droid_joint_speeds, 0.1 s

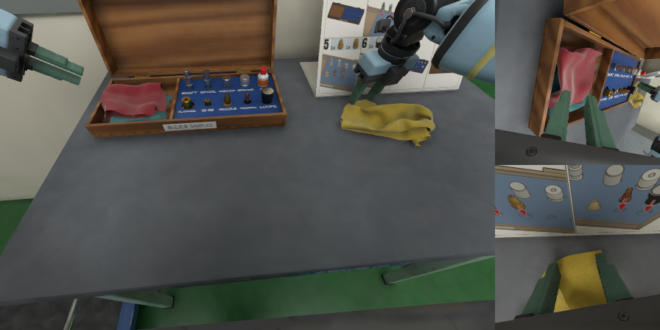R joints 130 42 -91 67 -90 83 13, 682 -340 22, 17 3 -99, 21 -98 1, 44. L joints 117 42 -55 46 -69 92 12, 687 341 109, 18 -72 -67, 1 -68 73, 18. Torso joints 261. Base. Head -4 53. Camera 231 -5 353, 60 -4 -80, -7 -100 0

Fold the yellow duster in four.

[-0.04, 0.00, -0.01, -0.01, -0.02, -0.04, 0.00, 0.60, 0.00, -0.01, 0.00, -0.01, 0.00, 0.00, -0.01, 0.83, 0.000, 0.000, 0.000, 0.00, 0.00, 0.00]
